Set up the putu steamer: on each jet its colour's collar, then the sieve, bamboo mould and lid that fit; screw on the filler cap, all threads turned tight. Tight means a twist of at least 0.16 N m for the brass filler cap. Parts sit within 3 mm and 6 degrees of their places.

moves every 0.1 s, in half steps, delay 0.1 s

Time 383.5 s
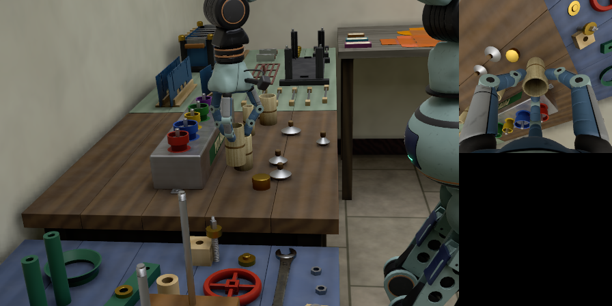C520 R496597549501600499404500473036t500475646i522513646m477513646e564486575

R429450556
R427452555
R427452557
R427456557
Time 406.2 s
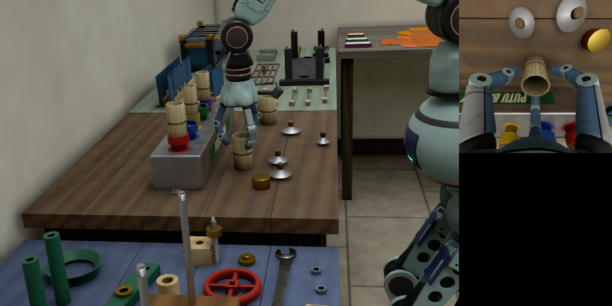C520 R501618591500600500437500422057t500463646i532518646m468518646e558490594

Ri490494500m510494500
Rt500500501i499499500m502499500
Rt500503498i494497497m507496497
R500502500t500509496i487493494m513492494
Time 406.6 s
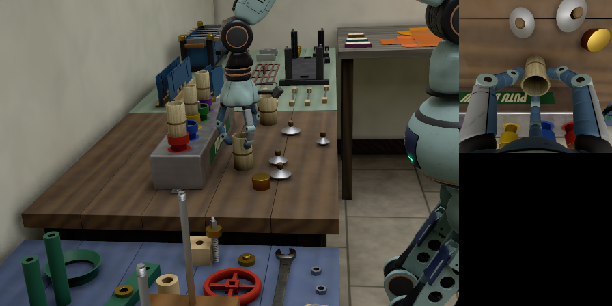C520 R501618591500600500437500422045t500470647i526515647m474515647e558489594

R500500500t500514494i483490492m517490492
R500488500t500513495i484491493
R500472500t500512496
R499448502
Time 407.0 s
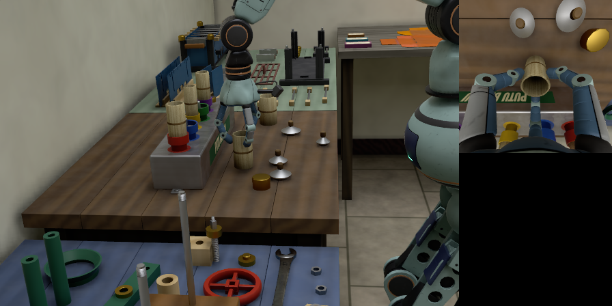C520 R501617591500600500437500422041t500471645i525514646m476514646e559489594

R495426507
R490410513
R487400520
R482400527
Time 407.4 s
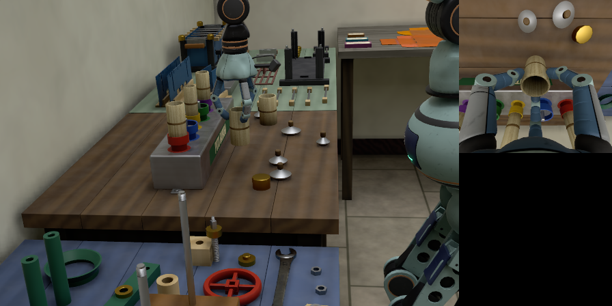C520 R500600592500600500437499422041t500471645i525514646m476514646e566482595

R474402534
R467412545
R461420553
R455428563
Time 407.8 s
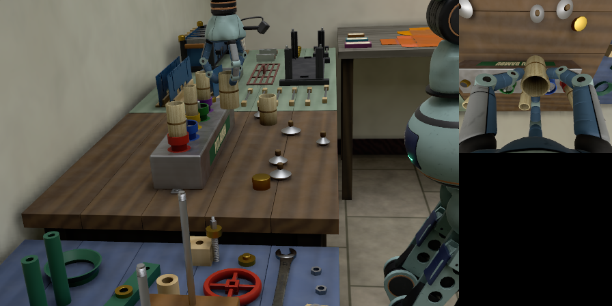C520 R494580601500600499437499422041t500471646i525514646m476514646e572477597

R452436569
R447448575m514490494
R444464578
R445502574
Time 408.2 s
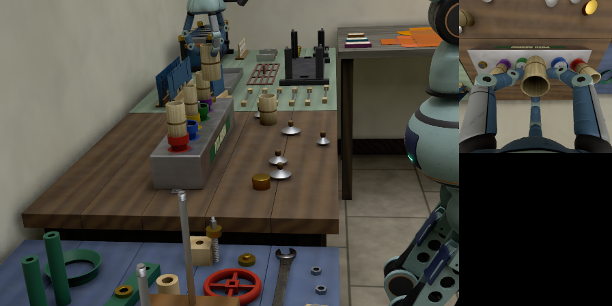C520 R483567616500600499437499422041t500471646i525514646m476514646e568481603

R450536568
R468560543
R484564521
R495550507
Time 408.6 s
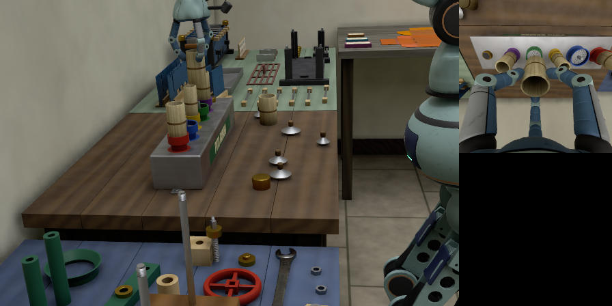C520 R474575628500600499437500422041t500471646i525514645m476514646e558492609

R499532502
R500514500
R500506500
hold
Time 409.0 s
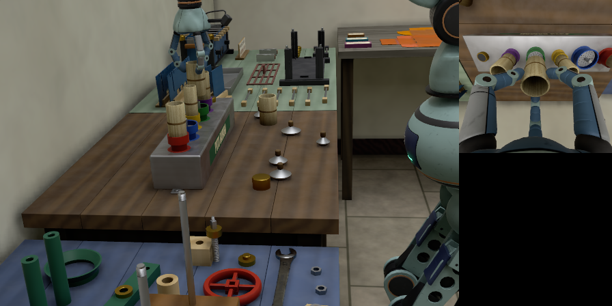C520 R474581629500600500437500422041t500471646i525514645m476514646e556495610

hold
hold
R501512498
R501526498
R500534500
